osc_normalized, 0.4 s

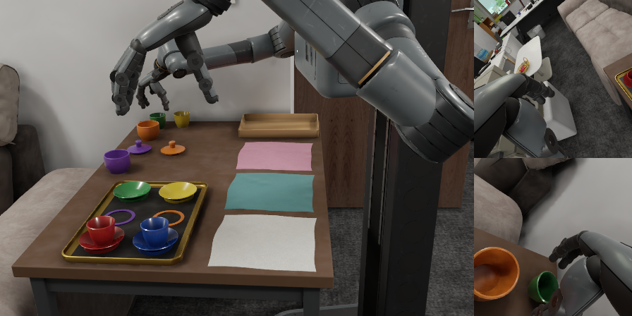R 514 -545 93, -11 -16 -98, 81 -59 0, 72, tips 17 2 124, 28 91 124, 6 91 124, -13 40 66. L 415 442 389, 0 0 -100, -100 0 0, 96, tips 17 13 122, 29 -106 123, 6 -107 125, -18 -107 121. Base. Camera 377 1150 584, -7 -92 -38, -99 9 -4

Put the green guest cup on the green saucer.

[0.010, -0.188, -0.092, 0.000, 0.000, 0.000, -0.50, 0.000, 0.000, 0.000, 0.000, 0.000, 0.000, 0.000, 0.000, 0.000, 0.000, 0.000, 0.000, 0.000, 0.000, 0.000, 0.000, 0.000, 0.000, -1.00, 0.000, 0.000, 0.000, 0.000, 0.000, 0.000, 0.000, 0.000, 0.000, 0.000, 0.000, 0.000, 0.000, 0.000, 0.000]
